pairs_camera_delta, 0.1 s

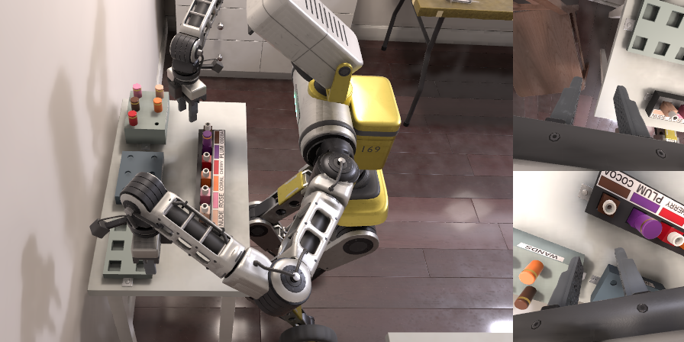R -185 -159 1445, -7 64 76, 62 63 -47, 40. L -209 173 1073, -8 64 77, -3 -77 64, 40. Base. Camera 1153, 8 -64 -76

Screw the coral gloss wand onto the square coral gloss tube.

R: position x=-17 y=-14 z=+7 rotation rx=+2.2 ry=-18.1 rz=-21.6 | L: position x=+0 y=+0 z=+0 rotation rx=+0.0 ry=+0.0 rz=-0.1 | base forward=+0 left=+0 turn_left=+0.0
